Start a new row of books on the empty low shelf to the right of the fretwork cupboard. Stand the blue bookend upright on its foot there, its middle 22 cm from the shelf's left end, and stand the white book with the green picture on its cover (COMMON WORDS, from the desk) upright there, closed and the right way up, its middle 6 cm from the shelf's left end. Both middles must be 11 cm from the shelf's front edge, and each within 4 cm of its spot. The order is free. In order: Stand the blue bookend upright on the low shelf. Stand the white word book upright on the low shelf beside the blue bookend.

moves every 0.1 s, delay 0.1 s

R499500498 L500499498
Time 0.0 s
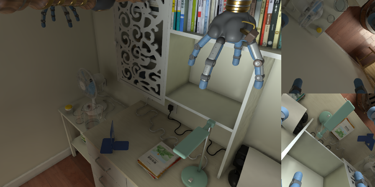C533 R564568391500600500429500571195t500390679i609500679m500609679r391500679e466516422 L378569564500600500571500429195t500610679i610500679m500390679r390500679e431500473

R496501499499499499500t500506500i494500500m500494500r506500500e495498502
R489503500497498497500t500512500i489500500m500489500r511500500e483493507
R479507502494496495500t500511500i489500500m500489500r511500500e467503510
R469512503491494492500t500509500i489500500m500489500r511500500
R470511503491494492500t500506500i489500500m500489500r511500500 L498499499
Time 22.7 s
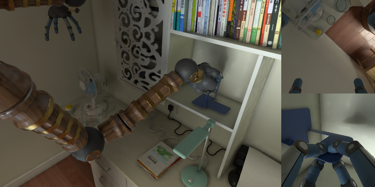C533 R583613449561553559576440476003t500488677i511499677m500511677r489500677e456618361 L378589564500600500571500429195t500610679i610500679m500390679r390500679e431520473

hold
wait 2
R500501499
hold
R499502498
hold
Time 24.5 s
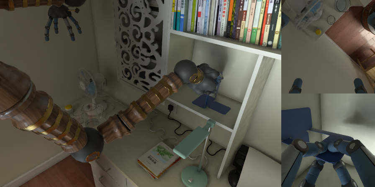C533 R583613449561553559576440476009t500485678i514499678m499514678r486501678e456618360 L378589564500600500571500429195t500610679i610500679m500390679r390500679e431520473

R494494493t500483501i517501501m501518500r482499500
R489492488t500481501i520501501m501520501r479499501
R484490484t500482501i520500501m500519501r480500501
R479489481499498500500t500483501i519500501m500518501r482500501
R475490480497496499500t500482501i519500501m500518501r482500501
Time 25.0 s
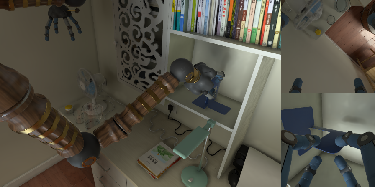C533 R577610443561553559576440476055t500462678i536500678m500537678r463500678e454620357 L378589564500600500571500429195t500610679i610500679m500390679r390500679e431520473

R473494482495492498500t500482500i519500500m500519500r482500500
R472501486493488498500t500482500i519500500m500519500r481500500
R471508490491484497500t500483500i519500500m500519500r481500500
R470513494489481497500t500483500i519500500m500519500r481500500
R469516497488479496500t500482500i519500500m500519500r481500500
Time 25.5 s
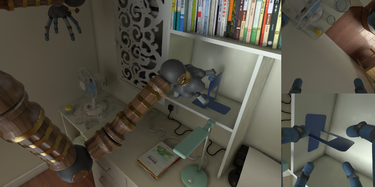C533 R561610436550558564575434501111t500434679i565500679m500565679r436500679e449625347 L378589564500600500571500429195t500610679i610500679m500390679r390500679e431520473

R469516498488477496500t500482500i518500500m500519500r481500500
R469517498488477496500t500482500i518500500m500518500r481500500
R469517499487477496500t500481500i518500500m500518500r482500500
R469517499487478496500t500483500i518500500m500518500r482500500
R469518499487478496500t500485500i518500500m500518500r482500500
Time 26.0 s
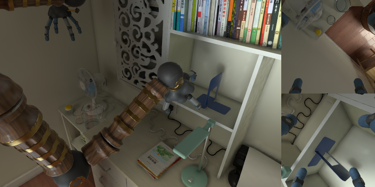C533 R543620436528570565559434546169t500405680i593500679m500593680r407500679e448626343 L378589564500600500571500429195t500610679i610500679m500390679r390500679e431520473

R470519498487477496500t500489499i514500499m500514499r486500499
R472520499487477496500
R477525500487478496500t500497500r498500500
R483530500488478496500t500498500
R490535500488478496500t500499500
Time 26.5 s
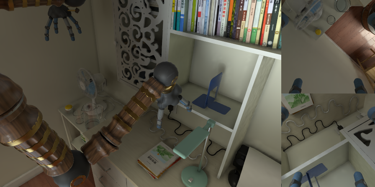C533 R528633435509584554526445580195t500390679i610500679m500610679r390500679e448626343 L378589564500600500571500429195t500610679i610500679m500390679r390500679e431520473

R495539500487479496500
R498543501487479496500t500501500
R500546500487479496500
R501546500488479495500
R502545501488478495500
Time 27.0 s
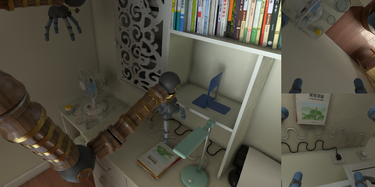C533 R526658435497594534485466593195t500390679i610500679m500610679r390500679e451624347 L378589564500600500571500429195t500610679i610500679m500390679r390500679e431520473

R501545501487478495500
R501545501488479495500
R500546500489481495500e506494515
R500545500490483495500
R500543500492486495500
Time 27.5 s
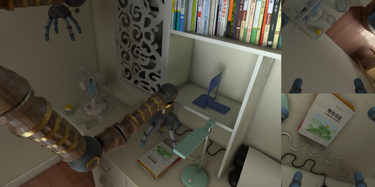C533 R526684436496599509446490583195t500390679i610500679m500610679r390500679e456621353 L378589564500600500571500429195t500610679i610500679m500390679r390500679e431520473

R500539500494489496500
R499533500497493498500
R499526499499497499500
R500517499
R500510499500500499500
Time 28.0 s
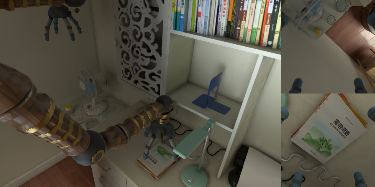C533 R527704436499600500433499574195t500390679i610500679m500610679r390500679e458619357 L378589564500600500571500429195t500610679i610500679m500390679r390500679e431520473

R500504499
hold
hold
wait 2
Ri506500498r494500498
Ri518500492r484500493
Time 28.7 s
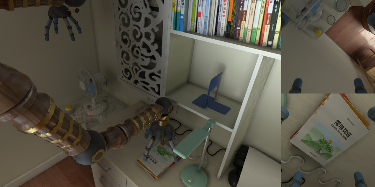C533 R527706436500600500433500574195t500390679i610500679m500610679r390500679e458619358 L378589564500600500571500429195t500610679i610500679m500390679r390500679e431520473

Ri526500487r474500486
Ri523500487r472500482
Ri516500489r481500487
Ri512500490r487500491
hold
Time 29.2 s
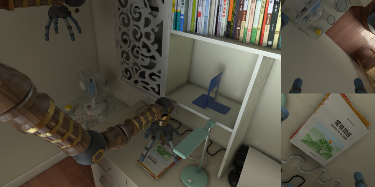C533 R527706436500600500433500574195t500390679i639500663m500610679r358500661e458619358 L378589564500600500571500429195t500610679i610500679m500390679r390500679e431520473

hold
R500504499t500502500m500497500
R500510499t500508500m500491500
R499518498t500512500m500488500
R499523498t500511500m500488500
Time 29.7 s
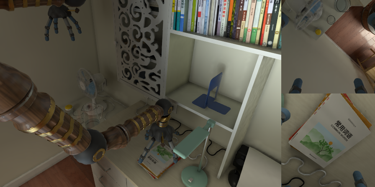C533 R527709436500600500433500574187t500396679i646500657m500603679r354500658e459619358 L378589564500600500571500429195t500610679i610500679m500390679r390500679e431520473

R500526499t500508500m500496500
R500525499t500506500m500496500
R500520499t500496501m500496501
R499515498t500503502i496500504m500482502r504500504
R499509498t500500499i501500500m500498500r499500500
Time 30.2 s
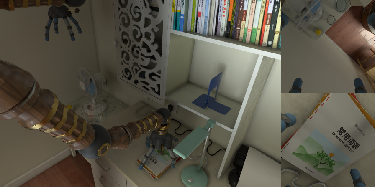C533 R527723436499600500433500574169t500404680i646500657m500593679r354500658e462616361 L378589564500600500571500429195t500610679i610500679m500390679r390500679e431520473

R500504499t500504499
R500501499t500504500i500500499m500497500r500500499
Rt500512501i495500504m500482500r504500503
Rt500501500i501500500m500499500r499500498
Rt500496499m500509499
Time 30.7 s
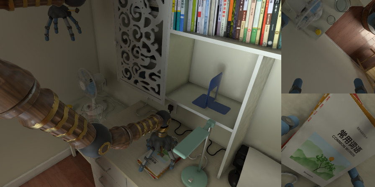C533 R527725436500600500433500574145t500414680i643500660m500580680r361500663e463616362 L378589564500600500571500429195t500610679i610500679m500390679r390500679e431520473

Rm500514499r490500492
Rt500497499m500507499
Rt500506499m500498499r495500496
Rt500512500m500491500
Rt500515500m500489500
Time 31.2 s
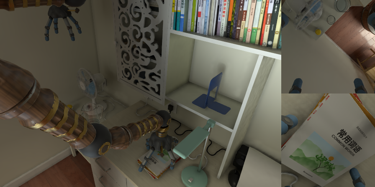C533 R527725436500600500433500574158t500412679i645500658m500590679r353500657e462616362 L378589564500600500571500429195t500610679i610500679m500390679r390500679e431520473

Rt500509500m500488500
Rt500492500m500489500
Rt500495500m500494500r501500501
Rt500509501i495500505m500482500r505500504
Rt500518500i492500506m500475498r507500506
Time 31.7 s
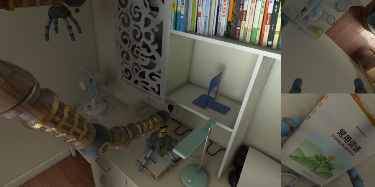C533 R527725436500600500433500574144t500415679i645500658m500578679r354500658e462616362 L378589564500600500571500429195t500610679i610500679m500390679r390500679e431520473

Rr508500506
Rt500522498i492500506m500468495r508500506
Rt500523498i497500502m500467495r508500506
R500497499t500524498i499500500m500465495r508500505
R500495499t500524498i501500499m500464494r508500505
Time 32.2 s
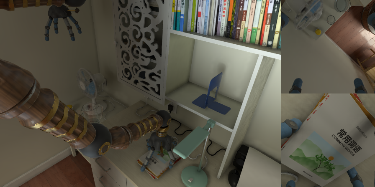C533 R527725436500600500433500574138t500419679i630500670m500577679r366500667e462616362 L378589564500600500571500429195t500610679i610500679m500390679r390500679e431520473

R499492499500500499500t500525498m500463494r508500505
R499488499t500526497i503500498m500461493r508500505
R499483499t500527497m500460492r509500505
R500479498
R500478498
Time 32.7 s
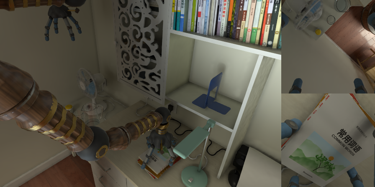C533 R527719436501600500433500574138t500419679i627500672m500577679r379500675e461617360 L378589564500600500571500429195t500610679i610500679m500390679r390500679e431520473

R500480499i502500498r504500502
R499485499
R500490499
R500494499
hold
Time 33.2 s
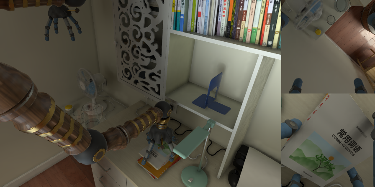C533 R527711436501600500433500574138t500419679i623500674m500577679r383500677e459619358 L378589564500600500571500429195t500610679i610500679m500390679r390500679e431520473

hold
hold
R499495499501502502500 L503499494500500499500t500497500i497500500m500503500r503500500
R498491498502504504500 L508499490t500492500i491500500m500509500r509500500
R496485498503507506500 L515498484500500498500t500488500i488500500m500512500r512500500
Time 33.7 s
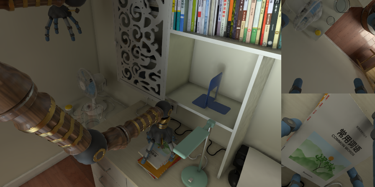C533 R526710436498600501435498576138t500419679i623500675m500576679r383500677e459619358 L379589562501600500571499429195t500608679i608500679m500392679r392500679e431520473

R494480498504511508500 L522498477499499496500t500490500i489500500m500511500r511500500e513493483
R493473498505514511500e503499502 L529498470499499495500t500492500i489500500m500511500r511500500e516491477
R492468497506517514500e503498502 L534498465499499494500t500495500i489500500m500511500r511500500e518493471
R491466497506518515500e504498503 L537498462499499493500t500495500i489500500m500511500r511500500e518494468
R490466498506518515500e502500499 L538498462498499493500t500494500i489500500m500511500r511500500e517493467
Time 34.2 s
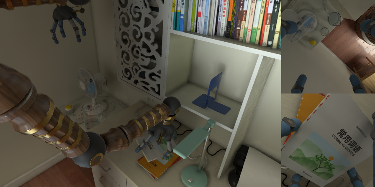C533 R522696436481597513459480589138t500419679i623500675m500576679r383500677e458620356 L395589548510600499572492431163t500593679i589500679m500411679r411500679e439517460

R489465498507519516500 L538499462498499493500t500493500i489500500m500511500r511500500e515492468
R489465498507519516500 L537499462498499493500t500492500i489500500m500512500r512500500e515493465
R489465498507519516500 L538499462498499493500t500491500i488500500m500512500r512500500e513491465
R489465498507519516500 L538499462498500493500t500491500i488500500m500512500r512500500e511489465
R489466497507519516500 L537500462498500493500t500491500i488500500m500512500r512500500e510491464
